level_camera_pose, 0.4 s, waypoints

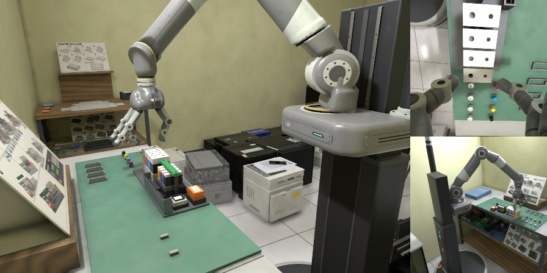R -200 263 912, -3 100 0, -89 -3 -46, 62, tips 0 -44 176, 30 117 164, 0 41 178, -30 119 162. Camera 394, -1 28 96, 100 3 0
R450566478497600500411497454062t500500500i500500500m500500500r500500500

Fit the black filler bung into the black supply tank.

R450565478497600500411498454062i500506495r500507495
